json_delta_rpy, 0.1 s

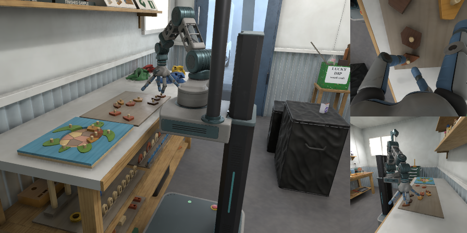R 363 -429 858, 0 0 -100, 66 -75 0, 27, tips 0 -22 158, 124 0 139, 0 23 158, -124 0 138. Base. Camera -183 1101 1309, 26 -89 -36, -96 -29 3

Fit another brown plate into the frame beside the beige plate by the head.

{"arm": {"position": {"x": -0.3, "y": 0.7, "z": -8.1}, "grip": 0.12, "thumb": {"thumb_x": 0.0, "thumb_y": 6.7, "thumb_z": 0.1}, "middle": {"middle_x": 0.0, "middle_y": -5.9, "middle_z": 0.0}}}
